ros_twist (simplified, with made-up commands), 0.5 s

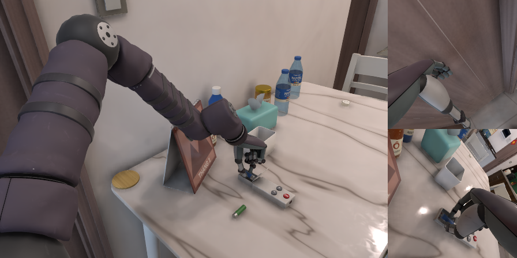R 290 -771 39, -16 3 -99, 11 -99 -5, 0, tips 15 31 139, 15 55 141, 7 37 68, -9 36 59, -23 35 54. L 489 -34 293, 0 0 -100, -100 0 0, 114, tips 15 24 137, 21 -109 141, 4 -109 141, -13 -110 136, -28 -111 118. Camera -197 -266 610, 72 -47 -51, -57 -82 -5

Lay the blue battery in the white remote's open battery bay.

right_twist: {linear: {x: 0.000, y: 0.000, z: 0.000}, angular: {x: 0.00, y: 0.00, z: 0.00}}
right_gripper: {position: 0.000}
right_thumb: {thumb_x: -0.001, thumb_y: -0.005, thumb_z: 0.002}
right_index: {index_x: -0.003, index_y: 0.008, index_z: 0.002}
right_middle: {middle_x: 0.000, middle_y: 0.000, middle_z: 0.000}
right_ring: {ring_x: 0.000, ring_y: 0.000, ring_z: 0.000}
right_little: {little_x: 0.000, little_y: 0.000, little_z: 0.000}
left_twist: {linear: {x: 0.000, y: 0.000, z: 0.000}, angular: {x: 0.00, y: 0.00, z: 0.00}}
left_gripper: {position: 0.114}
left_thumb: {thumb_x: 0.000, thumb_y: 0.000, thumb_z: 0.000}
left_index: {index_x: 0.000, index_y: 0.000, index_z: 0.000}
left_middle: {middle_x: 0.000, middle_y: 0.000, middle_z: 0.000}
left_ring: {ring_x: 0.000, ring_y: 0.000, ring_z: 0.000}
left_little: {little_x: 0.000, little_y: 0.000, little_z: 0.000}
